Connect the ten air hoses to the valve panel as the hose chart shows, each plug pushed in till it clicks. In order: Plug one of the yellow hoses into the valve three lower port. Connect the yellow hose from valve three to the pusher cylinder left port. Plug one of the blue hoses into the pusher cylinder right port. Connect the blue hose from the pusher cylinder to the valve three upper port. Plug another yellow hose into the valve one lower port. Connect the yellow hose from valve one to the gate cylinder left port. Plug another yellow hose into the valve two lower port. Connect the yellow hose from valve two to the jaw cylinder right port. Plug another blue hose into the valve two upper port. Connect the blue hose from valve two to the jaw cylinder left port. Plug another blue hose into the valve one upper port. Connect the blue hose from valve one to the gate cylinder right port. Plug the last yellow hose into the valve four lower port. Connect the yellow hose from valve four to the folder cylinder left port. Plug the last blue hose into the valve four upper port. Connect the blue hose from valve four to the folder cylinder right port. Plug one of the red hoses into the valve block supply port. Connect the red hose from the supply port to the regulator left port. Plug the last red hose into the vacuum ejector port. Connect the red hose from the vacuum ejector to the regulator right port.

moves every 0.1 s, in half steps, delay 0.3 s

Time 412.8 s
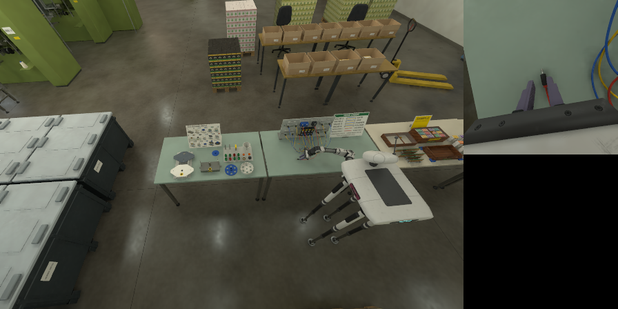C554 R688936548443582509515500599024e809904533

hold
R500500502
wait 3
R494514503500496500500
R489528506500494500500
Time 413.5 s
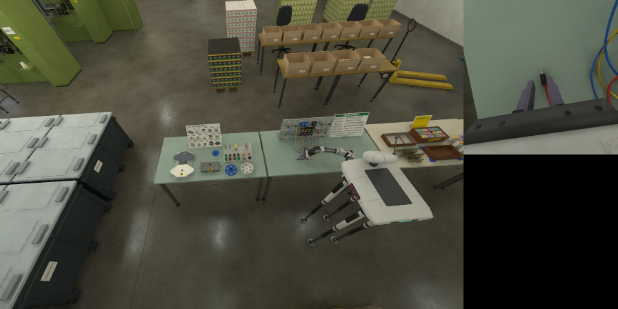C554 R688936549443582509515500599024e809903533

R489534506
R491532504
R494518501
hold
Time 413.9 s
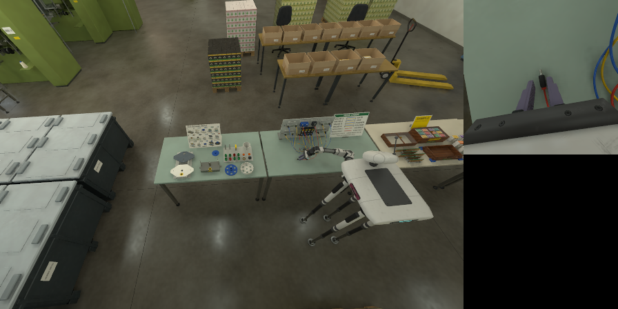C554 R686942550443582507513500599024e808906533

R502502500
hold
hold
hold
R498500500498500498475
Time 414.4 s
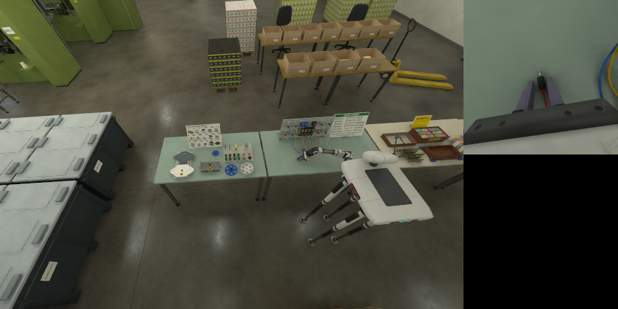C554 R686943550443582508513500599024e807908533

hold
R498498500500500500500
hold
hold
hold
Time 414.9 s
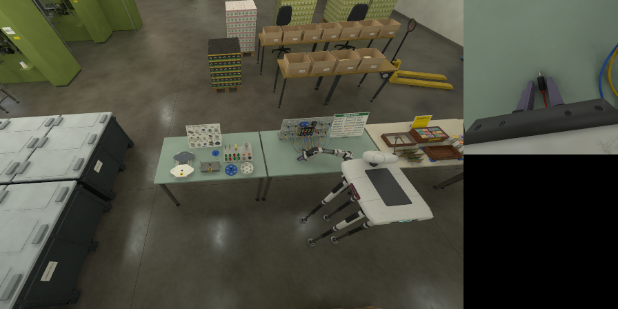C554 R685943550443582507513500599013e807907533

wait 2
R502474500500508500500
R504444501500516500500e502468510
R507416505500522500500e499452514
R509400504500528500500e495442517
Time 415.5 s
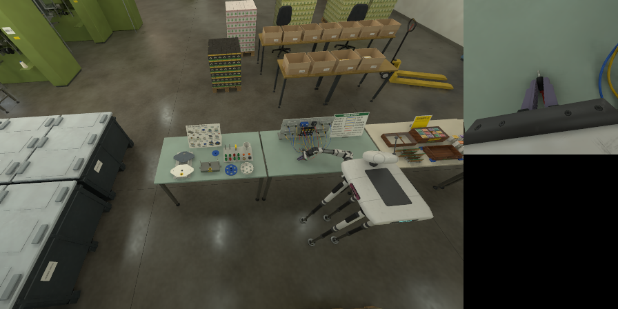C554 R686941550443582508515500599012e807907534

R511392504500530500500e491434518
R511392506500532500500e487430517
R513398516500534500500e484430513
R516406530502536500500e488430510
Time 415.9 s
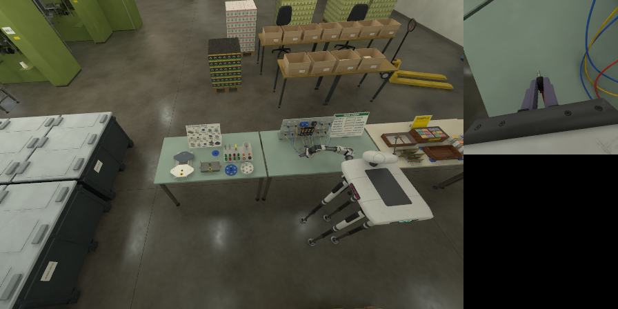C554 R687920551446582519534500594012e806894537

R519422547500536500500
R521438559500536500500
R521448569500538500500
R522456575502538498500
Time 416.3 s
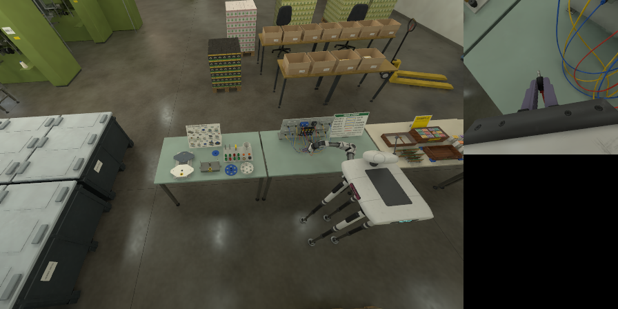C554 R691897558454582535561501580012e804880539

R525460577502538498500e490460502
R526460576502538500500e490458500
R526460576502538500500e484462501
R525460577502538500500e478464502
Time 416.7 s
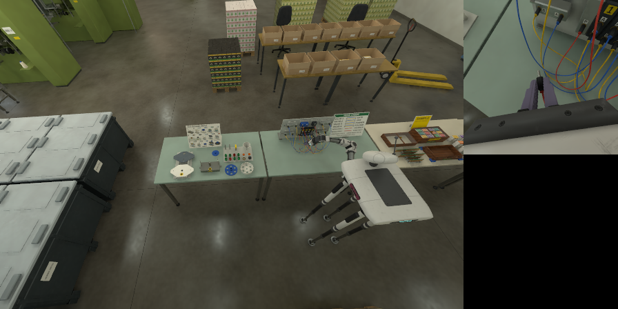C554 R696889572464582545579500562012e801871540

R525460577502538500500e472464503
R526460576502538500500e472460501
R526462574500538500500
R528466576500536500500
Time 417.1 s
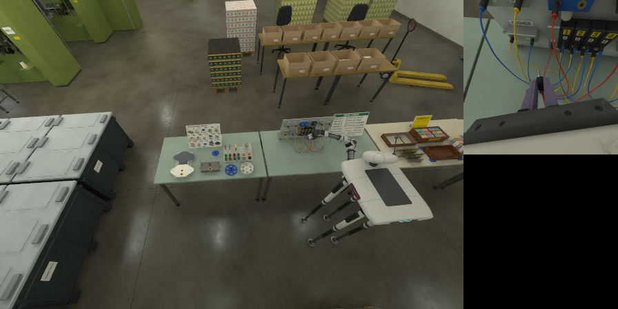C554 R702879589479582554593500537012e797863540

R531486578502530500500
R533508577502522498500
R520530565502512500500e485508507
R505538548
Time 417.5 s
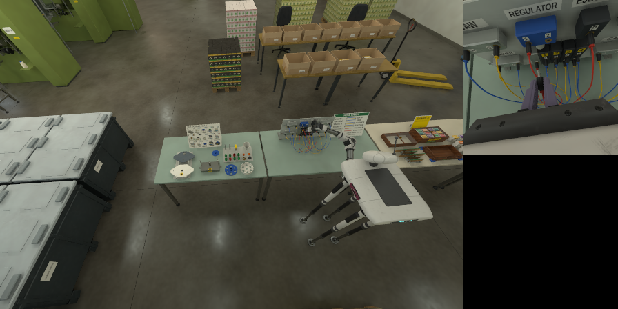C554 R708873605493582557599500511012e790858541

R499526525
R499510506
hold
hold
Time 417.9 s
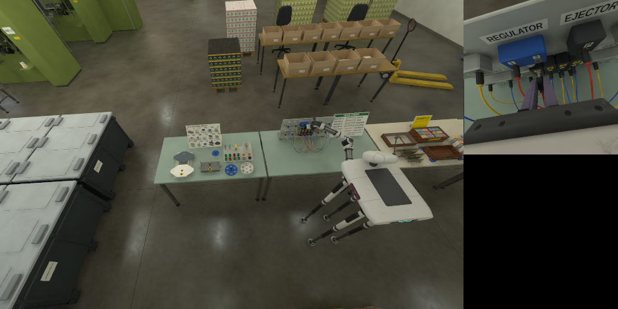C554 R711879616497581558600500506012e788860542

R500500512
R502500524
R501500526
R500500524
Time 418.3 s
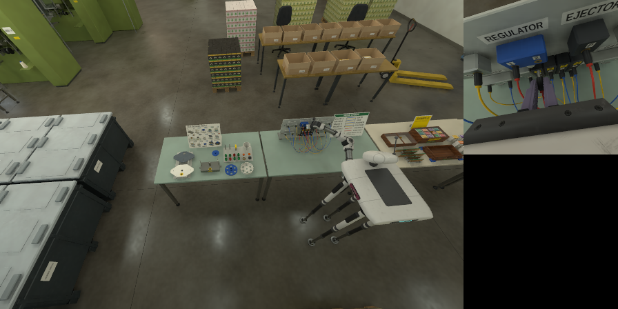C554 R711879617496581558600500506012e788860542

R499500514
R499500506502500500500
hold
hold
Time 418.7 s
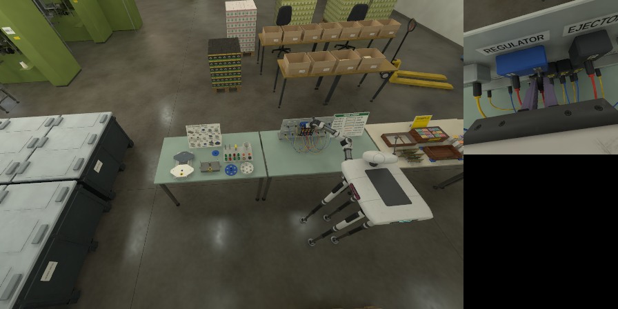C554 R711879622497581558600500506012e785861543

R498500511
R498500521502502500500
R497502525
R497502525506500501500
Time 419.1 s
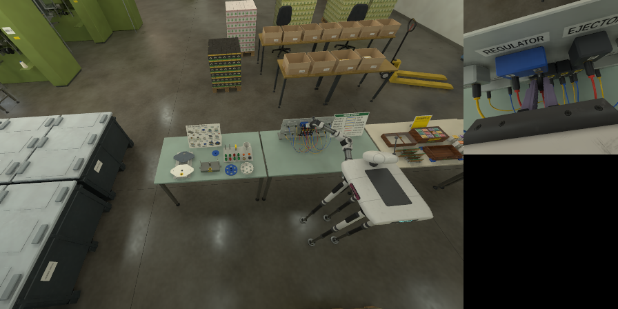C554 R711879622497581558600500506012e785861543

R497504525509500502500
R498502521509500502500
hold
hold
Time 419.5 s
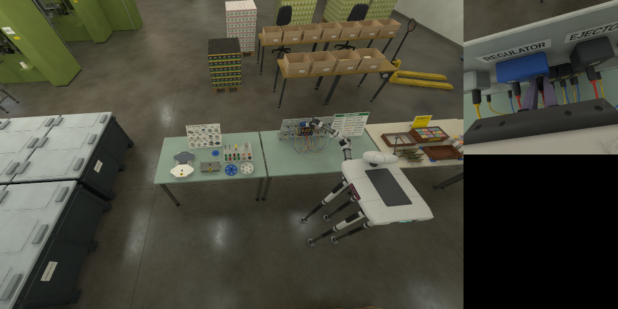C554 R711879624498581559600499504012e783861543

R498502509504500501500e507494497
R500500498500500502500
R499500496
R499500496
hold
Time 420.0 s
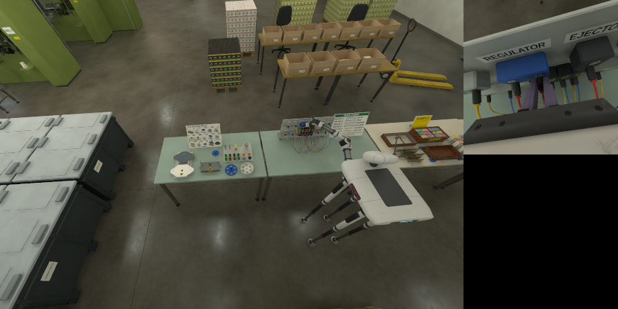C554 R711879624498581559600499504012e784860543

hold
R500500500500500500500
hold
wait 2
R500500498500500500518
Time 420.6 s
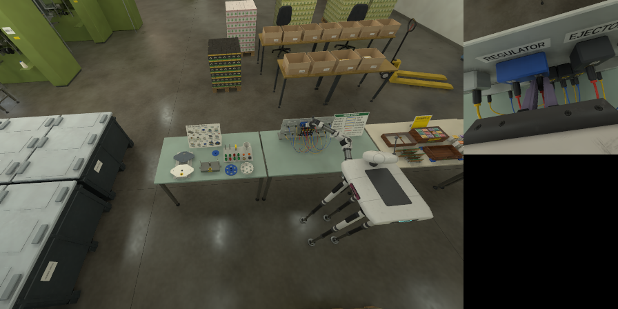C554 R711879624498580559600500504012e784860543

hold
hold
hold
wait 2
R501492496
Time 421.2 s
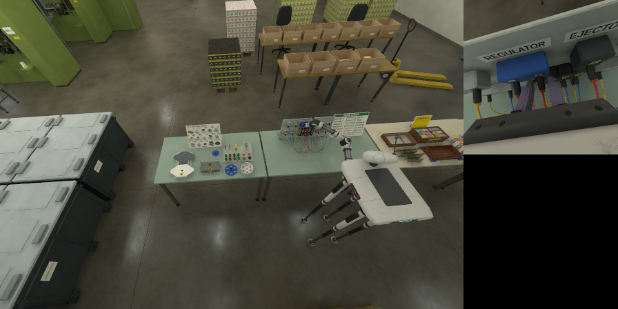C554 R711879624498580559600500504030e784860543

R503476481498500500500
R505460462
R510444445
R516440432502500500500e534468484
R524444422504500499500e545468479
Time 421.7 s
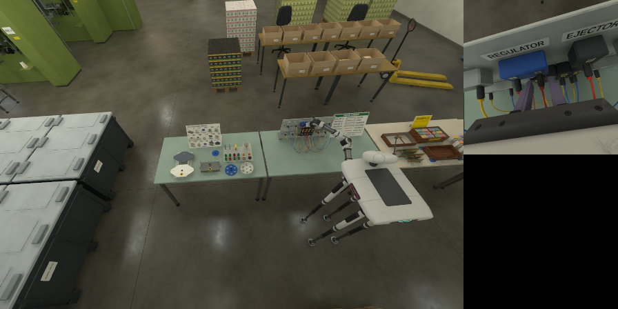C554 R711874620497581559600500504030e786858542

R529450417e551472476
R533456416502500500500e549478477
R533458416502500500500e546480475
R533458416502498500500e544478473
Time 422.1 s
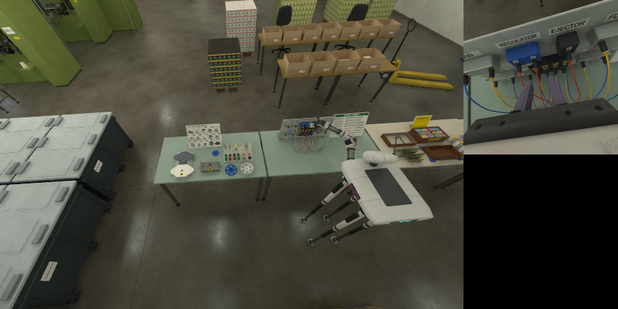C554 R716862603497579561600500505030e795852538

R531456417502498500500e540478474
R531458417502500502500e536480475
R530462423502500502500
R525468438502500500500
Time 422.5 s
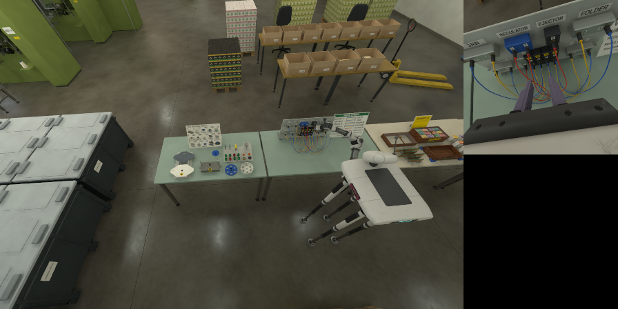C554 R723853585497578563600500506030e805847532

R517478458
R508490480
hold
hold
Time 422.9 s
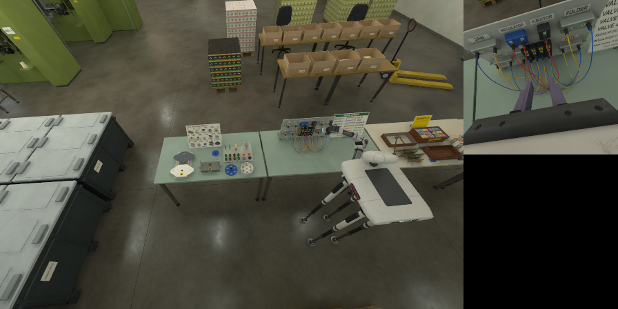C554 R728846571496577564600500506030e810844528

hold
hold
hold
hold
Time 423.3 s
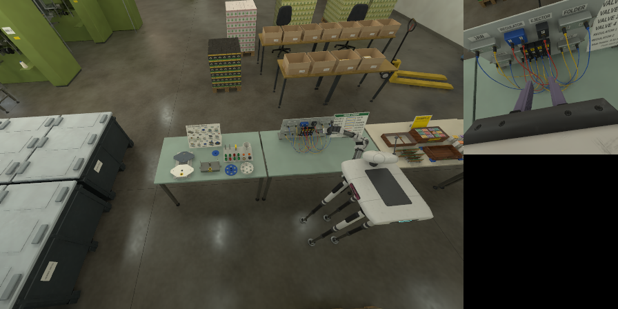C554 R728846570496577564600500506030e810844528

hold
hold
hold
hold
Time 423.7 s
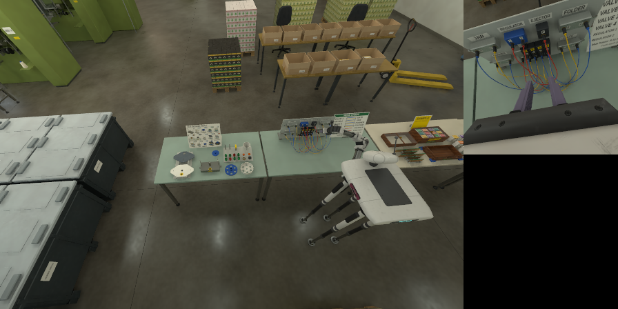C554 R728846570496577564600500506030e810844528

done
